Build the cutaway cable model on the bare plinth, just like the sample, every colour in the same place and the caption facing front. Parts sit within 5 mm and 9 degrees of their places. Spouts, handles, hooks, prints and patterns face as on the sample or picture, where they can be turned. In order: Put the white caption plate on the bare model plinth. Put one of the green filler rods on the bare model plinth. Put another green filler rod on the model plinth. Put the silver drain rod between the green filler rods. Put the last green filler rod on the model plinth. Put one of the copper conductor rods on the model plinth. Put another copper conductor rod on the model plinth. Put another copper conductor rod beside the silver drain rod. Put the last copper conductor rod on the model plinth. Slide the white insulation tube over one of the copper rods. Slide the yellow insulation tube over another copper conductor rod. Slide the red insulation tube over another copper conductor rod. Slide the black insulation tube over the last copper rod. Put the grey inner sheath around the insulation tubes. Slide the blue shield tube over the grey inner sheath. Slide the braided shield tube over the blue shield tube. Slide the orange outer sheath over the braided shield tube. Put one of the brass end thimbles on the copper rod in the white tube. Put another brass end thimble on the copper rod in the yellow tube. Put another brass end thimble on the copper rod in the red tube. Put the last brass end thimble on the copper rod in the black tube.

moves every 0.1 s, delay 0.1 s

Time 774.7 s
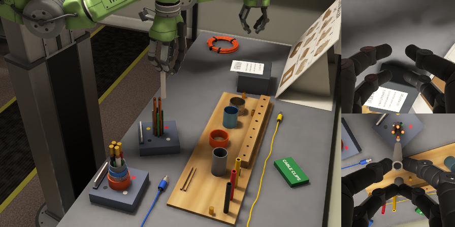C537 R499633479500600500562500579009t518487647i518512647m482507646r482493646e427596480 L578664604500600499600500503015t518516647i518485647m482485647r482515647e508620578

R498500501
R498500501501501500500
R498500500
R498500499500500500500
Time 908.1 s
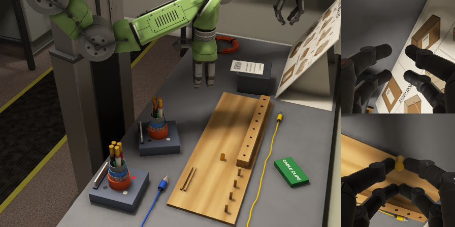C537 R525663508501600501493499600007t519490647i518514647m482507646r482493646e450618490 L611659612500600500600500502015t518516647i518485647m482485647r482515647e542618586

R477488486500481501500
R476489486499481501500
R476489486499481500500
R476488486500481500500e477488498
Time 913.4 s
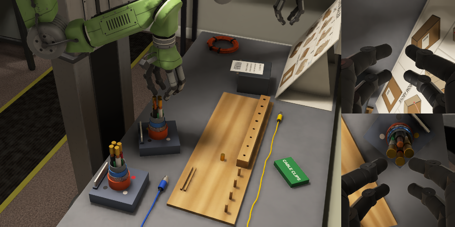C537 R497659490500600500422500563024t519480647i518520646m482520646r482480646e422616490 L611659612500600500600500502015t518516647i518485647m482485647r482515647e542618586

R505488495500513500500
R508493494500516500500
R509497493500518500500
R510500492500520500500
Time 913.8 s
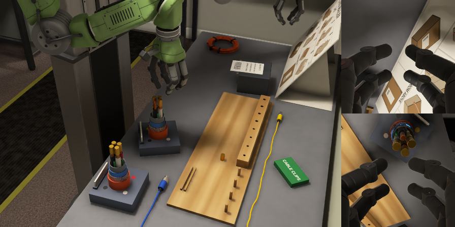C537 R500653489500600500434500575024t519480647i518520646m482520646r482480646e426613490 L611659612500600500600500502015t518516647i518485647m482485647r482515647e542618586

R509501492500520500500
R509503492500520500500
R509504492500520499500
R508505492499520499500
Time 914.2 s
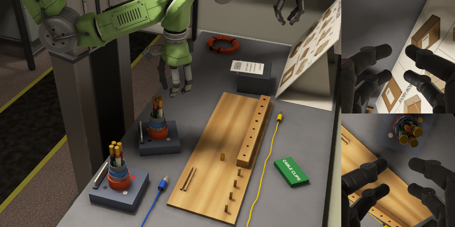C537 R504654485500600500458499591024t519480647i518520646m482520646r482480646e431612491 L611659612500600500600500502015t518516647i518485647m482485647r482515647e542618586

R508506492499520500500
R508506492500520500500
R508506492500520499500e509504500
R508506492500519499500e509504500
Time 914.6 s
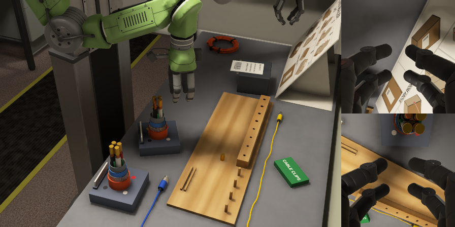C537 R508657482499600500487500599024t519480647i518520646m482520646r482480646e434613491 L611659612500600500600500502015t518516647i518485647m482485647r482515647e542618586

R507507492500519500500e509503500
R507506492500520500500
R507506492500520500500
R507506492500520499500
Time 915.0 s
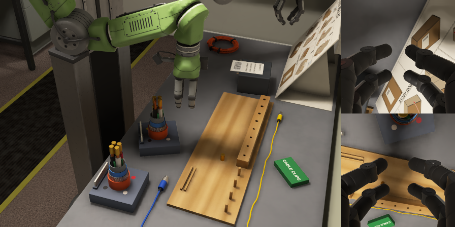C537 R512659479500600500512500599024t519480647i518520646m482520646r482480646e438614491 L611659612500600500600500502015t518516647i518485647m482485647r482515647e542619586

R507506492499519499500
R506507492499519500500
R506506492500520500500
R506506492500520499500
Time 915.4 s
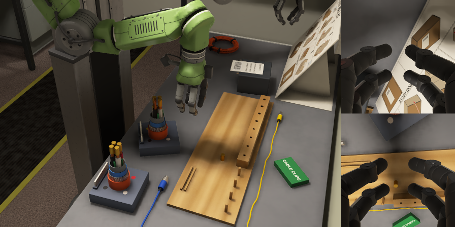C537 R516662475500600500543501590024t519480647i518520646m482520646r482480646e442614491 L611659612500600500600500502015t518516647i518485647m482485647r482515647e542619586

R506506492500520499500
R506506493500520500500
R505506493500520500500
R505506493500519499500
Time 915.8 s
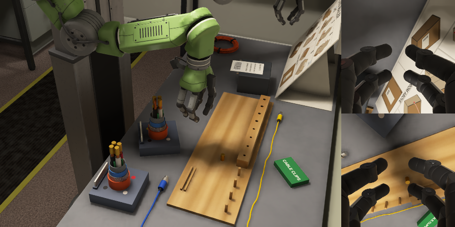C537 R519665472500600500568500574024t519480647i518520646m482520646r482480646e445614490 L611659612500600500600500502015t518516647i518485647m482485647r482515647e542619586

R505506493500519499500
R505506493499520500500
R505506493499520500500
R505506494500520499500
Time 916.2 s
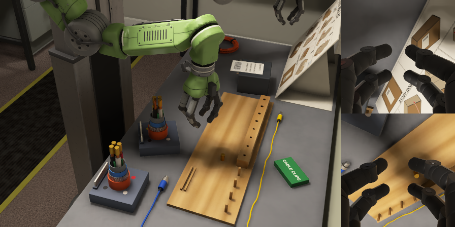C537 R521668470500600500584500554024t519480647i518520646m482520646r482480646e447614489 L611659612500600500600500502015t518516647i518485647m482485647r482515647e542619586

R505506494500520499500
R505506494500520500500
R505506495500519500500
R504506495500519500500e506503498
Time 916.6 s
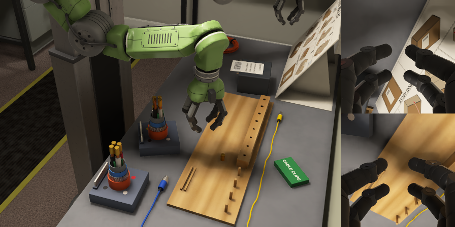C537 R524671467500600500597500524024t519480647i518520646m482520646r482480646e450614489 L611659612500600500600500502015t518516647i518485647m482485647r482515647e542619586

R504507495500520500500e506503498
R505506495500520499500e506501498
R504506495500520499500e506500498
R504506495500519500500e506500498
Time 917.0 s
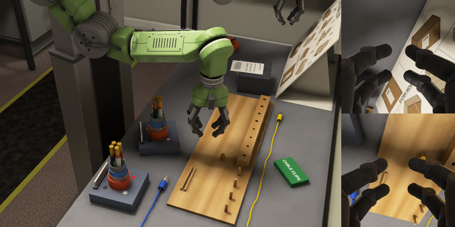C537 R527674465500600500600500495024t519480647i518520646m482520646r482480646e453614488 L611659612500600500600500502015t518516647i518485647m482485647r482515647e542619587

R505507496500519500500e507500498
R505507496499520500500e507500498
R505506496499520499500e506500498
R504506496500520499500e506500498
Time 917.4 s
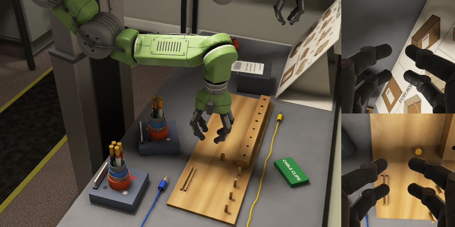C537 R529677463499600500594501467024t519480647i518520646m482520646r482480646e456614487 L611659612500600500600500502015t518516647i518485647m482485647r482515647e542619587

R505506496500520499500e507499497
R505506497500519500500e508499497
R505507497500519500500e508500497
R505508497500519500500e507501498
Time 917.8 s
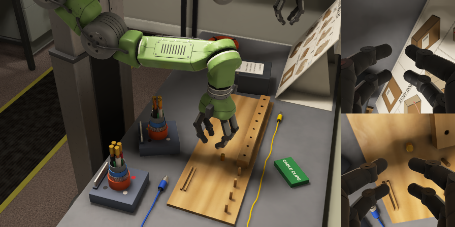C537 R532680462499600500581500441024t519480647i518520646m482520646r482480646e459614486 L611659612500600500600500502015t518516647i518485647m482485647r482515647e542619587

R504510498500518500500
R504511498500515499500
R503513498500511499500
R501512499500507500500
